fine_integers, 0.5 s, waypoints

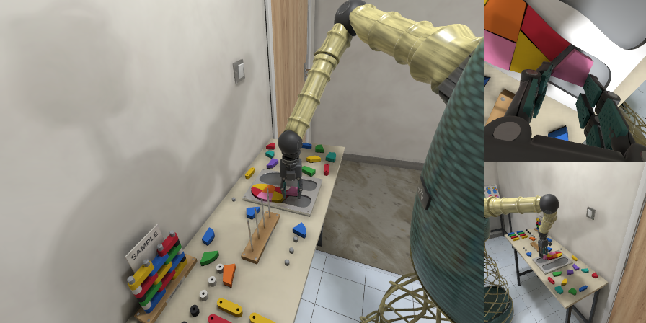R 493 -383 70, -1 -1 -100, -99 -15 1, 46. Base. Camera 353 395 730, 34 -78 -53, -94 -33 -12
49299,-38313,6967,23674,-20406,61,4581,0,0,0

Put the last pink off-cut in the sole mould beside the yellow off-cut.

49738,-38285,5550,23672,-20400,64,4377,-2,0,-2
